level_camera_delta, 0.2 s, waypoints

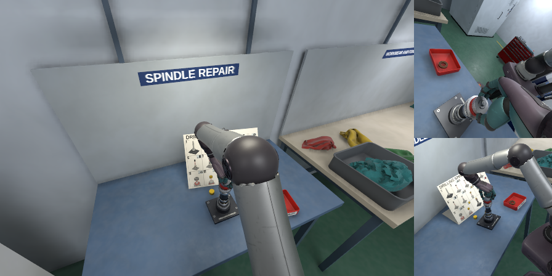R 79 560 463, 0 100 1, 69 0 -73, 32, tips 10 23 124, 24 69 125, 7 70 125, -10 43 56, -22 42 51. Base. Camera 765, 0 58 81, 100 0 0

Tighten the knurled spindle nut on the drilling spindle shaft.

R500500500500501500486t503504500i499498500m499498500r500500499l500500500 B500500500
